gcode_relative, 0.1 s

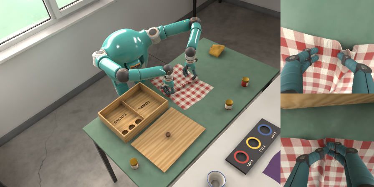R 489 90 15, -3 0 -100, -98 -20 3, 0, tips 0 -3 141, 12 6 144, -12 6 144. L 439 315 17, -1 -1 -100, 98 20 -1, 50, tips 0 36 145, 12 -31 146, -12 -30 146. Base. Camera 1565 -564 1368, -64 26 -72, 49 86 -13

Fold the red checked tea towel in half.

T2 G91 G1 X0.3 Y0.1 Z-1.0 A0.0 B0.0 C0.0 S37.0
T2 M100 (thumb) 0.0 -7.6 -1.5
T2 M100 (index) 0.0 5.8 -1.0
T2 M100 (middle) 0.0 6.4 -1.0
